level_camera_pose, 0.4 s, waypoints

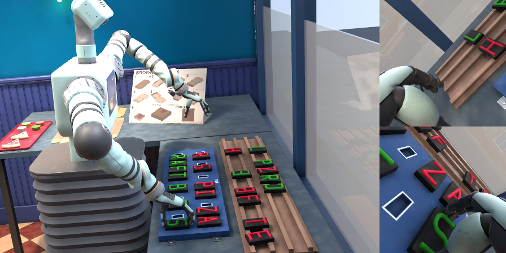R -99 714 1292, 2 100 -1, 100 -2 0, 67, tips 11 2 105, 17 81 106, 3 82 105. L -18 586 2026, 1 100 0, -100 1 -2, 81, tips 13 9 104, 18 -87 105, 3 -89 105. Base. Camera 743, -2 30 95, 100 8 0
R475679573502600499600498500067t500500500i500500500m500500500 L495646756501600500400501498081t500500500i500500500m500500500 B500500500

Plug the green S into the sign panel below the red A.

R475678573501600500600499500070t500499500i500501500m500501500 L496646756501600500400501498081i500499500m500499500 B499500500
